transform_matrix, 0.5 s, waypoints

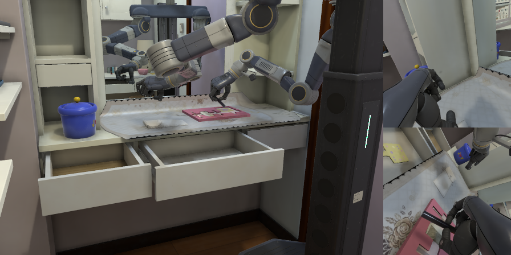R 528 33 846, 37 1 -93, 12 99 5, 1, tips 18 34 106, 20 56 108, 7 45 63, -10 43 56, -22 42 50. L 581 352 887, 57 13 -81, -36 -85 -39, 30, tips 16 -16 107, 16 -77 108, 6 -44 74, -10 -40 66, -21 -39 60. Base. Camera -703 921 1143, 82 -50 -27, -52 -85 0
right matrix: -0.922 0.115 0.369 0.528 0.127 0.992 0.008 0.033 -0.365 0.055 -0.930 0.846; gripper: 0.001; thumb: 0.018 0.034 0.106; index: 0.020 0.056 0.108; middle: 0.007 0.045 0.063; ring: -0.010 0.043 0.056; little: -0.022 0.042 0.050
left matrix: 0.738 -0.360 0.571 0.581 -0.512 -0.850 0.127 0.352 0.439 -0.386 -0.811 0.887; gripper: 0.030; thumb: 0.016 -0.016 0.107; index: 0.016 -0.077 0.108; middle: 0.006 -0.044 0.074; ring: -0.010 -0.040 0.066; little: -0.021 -0.039 0.060
base: 0.000 0.000 0.000

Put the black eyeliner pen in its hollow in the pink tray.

right matrix: -0.978 0.169 0.121 0.578 0.179 0.981 0.075 -0.005 -0.106 0.095 -0.990 0.813; gripper: 0.000; thumb: 0.018 0.041 0.103; index: 0.021 0.048 0.103
left matrix: 0.738 -0.360 0.571 0.581 -0.512 -0.849 0.127 0.352 0.439 -0.386 -0.811 0.887; thumb: 0.016 -0.017 0.107; index: 0.016 -0.078 0.108; middle: 0.006 -0.043 0.074; ring: -0.010 -0.040 0.065
